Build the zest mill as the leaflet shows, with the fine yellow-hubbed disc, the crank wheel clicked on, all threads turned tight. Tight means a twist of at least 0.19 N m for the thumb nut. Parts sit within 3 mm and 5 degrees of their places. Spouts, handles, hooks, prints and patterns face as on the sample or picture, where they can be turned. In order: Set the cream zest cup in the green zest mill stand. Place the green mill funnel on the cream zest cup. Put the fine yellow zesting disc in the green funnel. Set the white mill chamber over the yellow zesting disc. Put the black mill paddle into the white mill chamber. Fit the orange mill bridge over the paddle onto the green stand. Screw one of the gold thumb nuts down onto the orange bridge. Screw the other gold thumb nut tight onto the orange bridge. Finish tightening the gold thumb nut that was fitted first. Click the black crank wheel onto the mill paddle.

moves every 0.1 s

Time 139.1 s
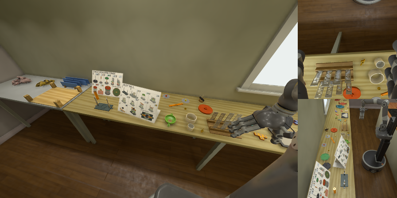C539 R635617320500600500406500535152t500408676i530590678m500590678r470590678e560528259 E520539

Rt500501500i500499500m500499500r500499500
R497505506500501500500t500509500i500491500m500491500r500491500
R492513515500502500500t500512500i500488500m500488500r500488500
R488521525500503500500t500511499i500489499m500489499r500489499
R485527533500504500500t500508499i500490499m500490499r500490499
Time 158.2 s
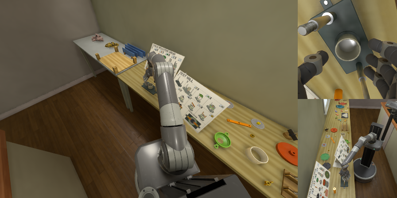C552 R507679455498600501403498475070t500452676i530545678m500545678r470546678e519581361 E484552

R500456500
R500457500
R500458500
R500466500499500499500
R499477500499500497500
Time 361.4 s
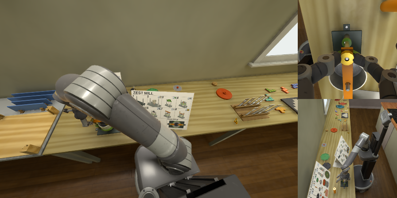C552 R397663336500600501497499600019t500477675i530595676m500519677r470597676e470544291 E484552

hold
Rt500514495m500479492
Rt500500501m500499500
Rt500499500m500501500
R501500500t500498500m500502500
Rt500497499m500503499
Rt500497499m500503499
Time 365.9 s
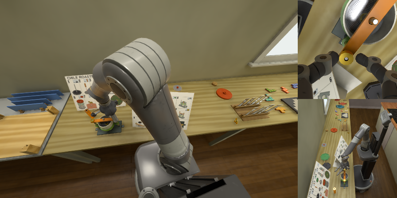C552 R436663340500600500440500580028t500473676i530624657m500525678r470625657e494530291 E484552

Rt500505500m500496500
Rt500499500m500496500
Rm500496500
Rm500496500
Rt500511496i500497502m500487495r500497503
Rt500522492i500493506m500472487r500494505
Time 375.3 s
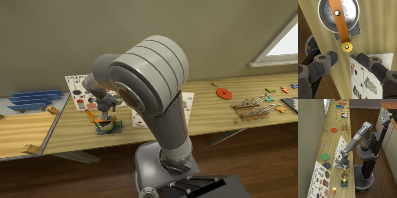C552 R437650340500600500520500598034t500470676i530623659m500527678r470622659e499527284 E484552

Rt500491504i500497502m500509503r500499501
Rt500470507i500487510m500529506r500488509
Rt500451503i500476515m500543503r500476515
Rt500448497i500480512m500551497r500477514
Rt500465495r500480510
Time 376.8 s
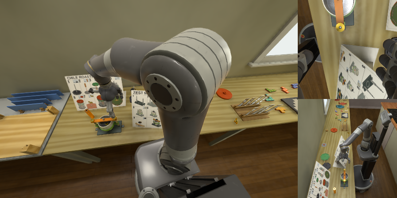C552 R447630346499600500498500600122t500424676i530570679m500570678r470570678e513524282 E484552

R532466523500485499500t500507500i500489500m500489500r500489500
R534471526500486499500t500507500i500489500m500489500r500489500
R537478530500486499500t500508500i500489500m500489500r500489500
R537485533500486499500t500509500i500489500m500489500r500489500
R536491537500486499500t500510500i500490500m500495500r500496500
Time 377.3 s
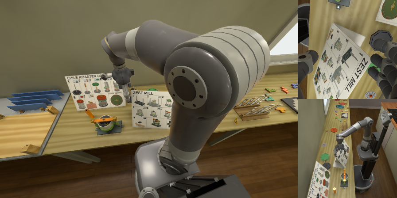C552 R467615362499600500470500595095t500434677i530554678m500553678r470553678e520523282 E484552

R533496539500485499500t500510500i500495500m500495500r500495500
R529499543500486500500t500510500i500497500m500496500r500496500
R524501546500486500500t500510500
R515505549500485499500t500501500i500497500
R508509550501486499500t500510499i500492499m500492499r500492499e468514535
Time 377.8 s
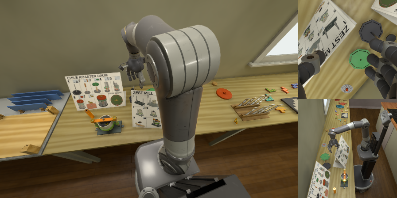C552 R481615386500600499444501583077t500447677i530547678m500548678r470548678e510526294 E484552

R500515549501486500500t500504500i500499500m500499500r500499500
R493520547501485500500t500510499i500497500m500496500r500496500
R489526544501485500500t500500499i500504500m500503500r500503500
R486531540501486501500t500499500i500503500
R484536534501486501500t500497500
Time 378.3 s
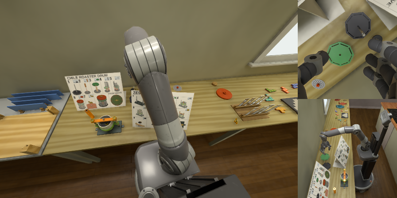C552 R479627411500600498424501565070t500452676i530546678m500546678r470545678e497539317 E484552

R484539530502486500500
R484542527502486500500
R484543525501485501500
R484544525501485501500
R483543525501486501500e489532526
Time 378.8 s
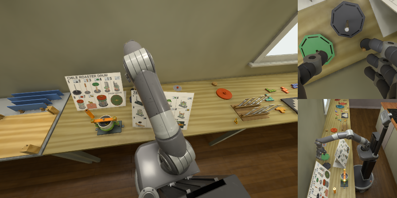C552 R471651427500600499409501541072t500451676i530547678m500547678r470547678e491555335 E484552

R482543524501486501500
R482544523502485501500
R482544524502485501500
R482541523501486500500
R484534519501489500500
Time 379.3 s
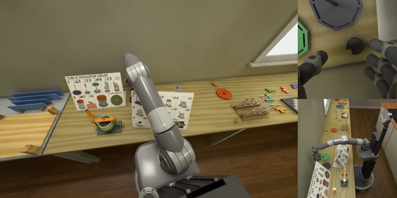C552 R462675441500600499401501514072t500451676i530547678m500547678r470547678e487579350 E484552

R488526514501492501500
R493513507501495501500
hold
hold
hold
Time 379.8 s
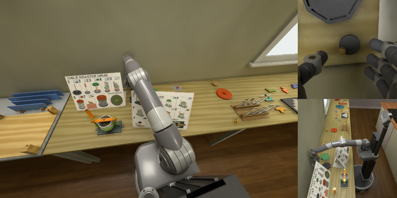C552 R459682445500600499400500506072t500451676i530547678m500547678r470547678e487587354 E484552

R497510500501497500500
R494522501501494500500
R495531501500495500500
R498533501
R500528500
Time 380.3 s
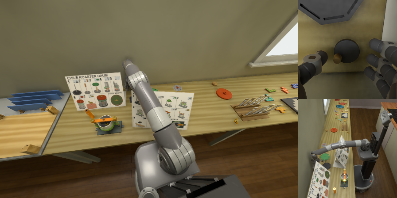C552 R457694445500600500400500499072t500451676i530547678m500547678r470547678e486594356 E484552

R500519499
R500509500
R500503500
hold
hold
Rt500505500i500495500m500495500r500495500
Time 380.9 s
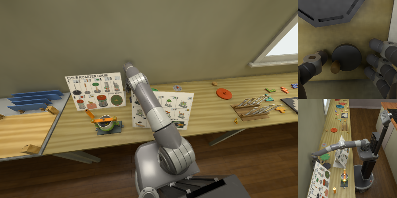C552 R457700445500600500400500500072t500451676i530547678m500547678r470547678e486597357 E484552

hold
Rt500505500i500495500m500495500r500495500
Rt500505500i500495500m500495500r500495500
Rt500505500i500495500m500495500r500495500
Rt500505500i500495500m500495500r500495500
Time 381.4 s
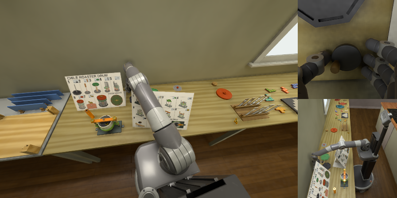C552 R457700445500600500400500500059t500457676i530540678m500539678r470539678e486597357 E484552

Rt500505500i500495500m500495500r500495500
Rt500505500i500495500m500495500r500495500
Rt500500499i500495500m500501500r500495500
Rt500499500i500495500m500501500r500495500
Ri500495500r500495500
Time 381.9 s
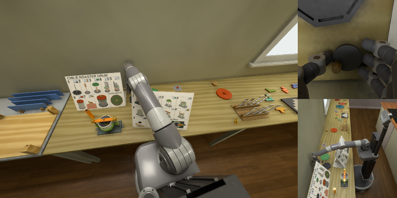C552 R457700445500600500400500500055t500460676i530532678m500538678r470532678e486597357 E484552

Ri500495500m500499500r500495500
Ri500495500r500495500
Ri500495500r500495500
Ri500495500r500495500
Ri500495500r500495500
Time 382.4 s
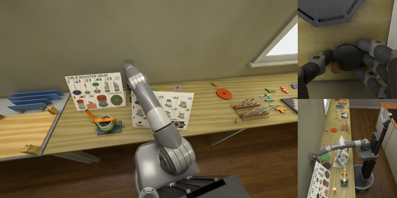C552 R457700445500600500400500500055t500459676i530525678m500538678r470525678e486597357 E484552

Ri500495500r500495500
Ri500495500r500495500
Ri500495500r500501500
Ri500494500r500501500
Rt500511498i500495498m500494499r500494498
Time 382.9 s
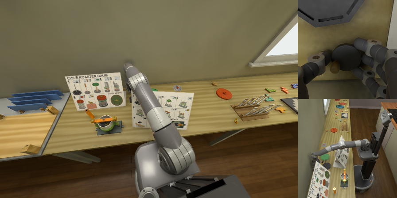C552 R457700445500600500400500500056t500458676i530519679m500538678r470523678e486597357 E484552

Rt500523494i500491496m500488498r500487496
Rt500531490i500486493m500485496r500484494
hold
Rt500529491i500484494m500484496r500484495
hold
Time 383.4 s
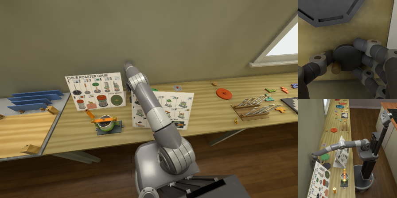C552 R457700445500600500400500500050t500462675i530518678m500535678r470520678e486597357 E484552

hold
R501485499
R501468498
R502455495500501501500
R504450490500502500500e500463485
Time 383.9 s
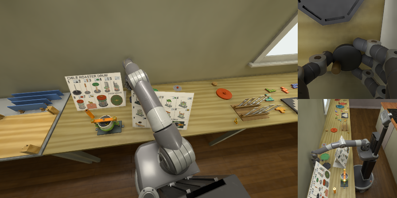C552 R458688444499600500400499500050t500462675i530518678m500535678r470520678e487588354 E484552

R506447488500502500500e500461482
R506447486500502500500
R507448486500502500500
R507448485499502500500
R507448484499502499500
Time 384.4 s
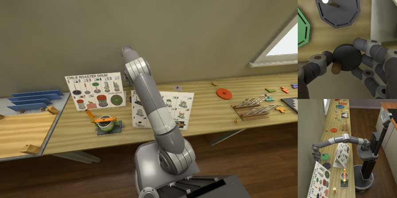C552 R461658437499600502400499504050t500462675i530518678m500535678r470520678e489566343 E484552

R507449483499502499500
R508451480499502500500
R510453475500502500500
R513458469500502500500
R513464462499502500500
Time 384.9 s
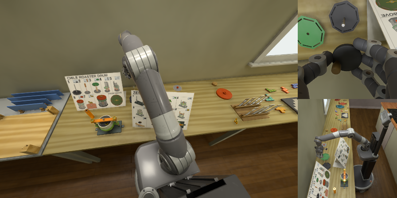C552 R466632424498600502400498507050t500462675i530518678m500535678r470520678e494548329 E484552

R514473456499502499500e512467459
R514481451499502499500
R511489448499502499500
R508495447499502500500
R502499447499502500500
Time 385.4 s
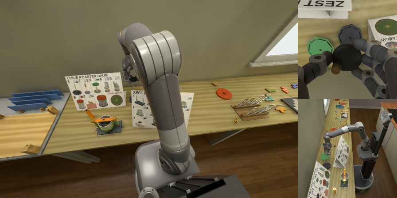C552 R472623397498600503401498511050t500462675i530518678m500535678r470520678e504531304 E484552

R496500446499502499500
R488502447499502499500
R481504450500502499500
R474507454500502500500
R469509458499502500500
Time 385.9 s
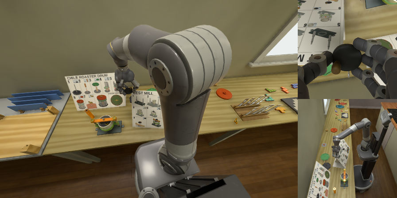C552 R463625369499600503401498515050t500462675i530518678m500535678r470520678e514524287 E484552

R464513462499502500500
R461516466500502500500
R461519469500502500500
R460522472
R459524476500502501500
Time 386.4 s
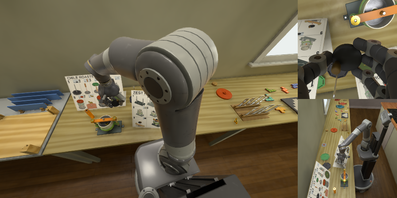C552 R442634350500600503402499519050t500462675i530518678m500535678r470520678e508525286 E484552

R459526477
R459526477500502501500i500485495r500484494e470510503
R460525479500502501500e469511501
R466521483
R476515488500501501500
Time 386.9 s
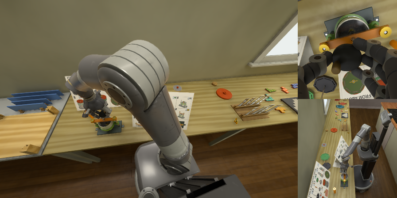C552 R420648339500600504403499522050t500462675i530518678m500535678r470520678e492531289 E484552

R488507494
R497502498
hold
hold
R501510500
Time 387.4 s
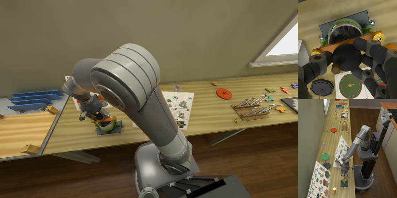C552 R416650337499600504403498523050t500462675i530518678m500535678r470520678e489532289 E484552

R502521500
R501522501
R500515501
R501507500
hold
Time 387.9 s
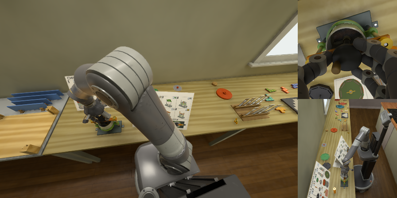C552 R417659337499600503403498523050t500462675i530518678m500535678r470520678e486534291 E484552

R501500500
hold
R500501500
R500505500
R500509500
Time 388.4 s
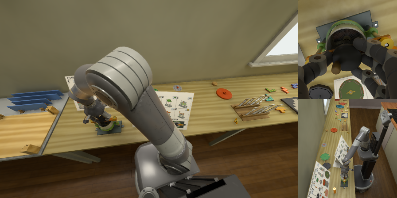C552 R416660337499600504403498523050t500462675i530518678m500535678r470520678e485534291 E484552

R501512500
R501516500
R501516500
hold
hold
R501509500
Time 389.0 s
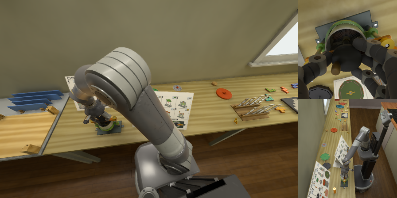C551 R416661338498600504403497523050t500462675i530518677m500535677r470519678e484534292 E484552

R501502500
R501497500
R501493500
R500492500
hold
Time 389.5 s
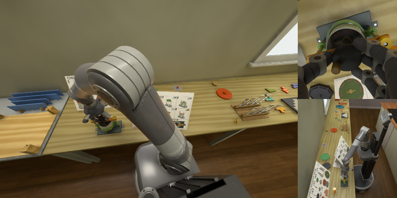C552 R417658337499600503403498523050t500462675i530518678m500535678r470519678e486533291 E484552

hold
hold
R501505500
R500510500
R500508500
